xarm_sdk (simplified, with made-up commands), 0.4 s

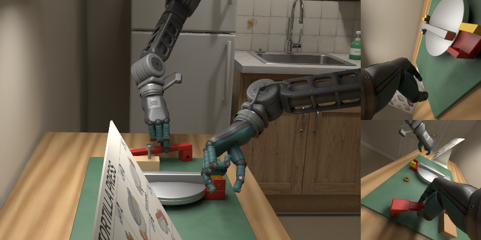R 226 -183 57, -17 5 -98, 31 95 0, 6, tips 9 31 123, 16 61 125, 6 43 65, -10 42 57. L 244 193 88, 19 65 -73, -96 29 0, 20, tips 15 -22 124, 15 -72 126, 7 -44 74, -10 -41 66. Base. Camera 742 1114 496, -38 -89 -25, -92 38 4
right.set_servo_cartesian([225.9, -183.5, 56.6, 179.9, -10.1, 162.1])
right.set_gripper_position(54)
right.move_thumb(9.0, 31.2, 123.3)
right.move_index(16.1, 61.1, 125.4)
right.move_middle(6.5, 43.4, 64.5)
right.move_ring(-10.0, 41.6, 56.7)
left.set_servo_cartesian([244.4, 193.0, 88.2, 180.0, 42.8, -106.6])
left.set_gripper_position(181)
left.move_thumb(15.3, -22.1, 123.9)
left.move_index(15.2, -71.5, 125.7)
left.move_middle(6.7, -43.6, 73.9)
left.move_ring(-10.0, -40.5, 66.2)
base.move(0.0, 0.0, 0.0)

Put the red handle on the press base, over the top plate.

right.set_servo_cartesian([227.0, -185.4, 57.8, 180.0, -10.0, 161.7])
right.set_gripper_position(0)
right.move_thumb(25.0, 56.1, 114.3)
right.move_index(19.3, 37.2, 115.4)
right.move_middle(6.5, 44.4, 63.2)
right.move_ring(-10.0, 42.8, 55.5)
left.set_servo_cartesian([244.6, 192.4, 88.1, 180.0, 42.8, -106.6])
left.set_gripper_position(182)
left.move_thumb(15.3, -21.7, 123.9)
left.move_index(15.1, -71.3, 125.7)
left.move_middle(6.7, -43.9, 73.5)
left.move_ring(-10.0, -40.5, 65.5)
base.move(0.0, -0.1, 0.0)
